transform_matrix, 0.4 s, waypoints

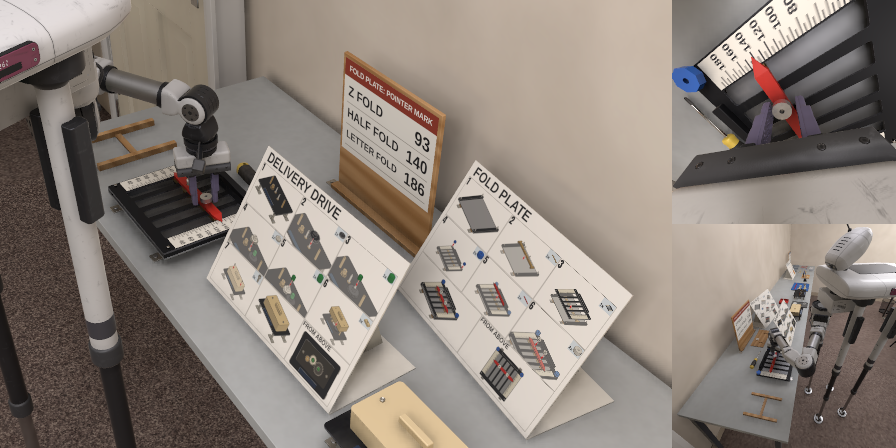R 536 -43 843, 0 0 -100, -76 65 0, 32. Base. Camera -598 -1050 1909, 69 41 -60, 53 -84 3
matrix: -0.649 -0.761 -0.002 0.536 -0.761 0.649 0.000 -0.043 0.001 0.002 -1.000 0.843; gripper: 0.032
base: 0.000 0.000 0.000

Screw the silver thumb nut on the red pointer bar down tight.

matrix: -0.271 -0.963 -0.002 0.536 -0.963 0.271 0.002 -0.042 -0.001 0.003 -1.000 0.843; gripper: 0.000
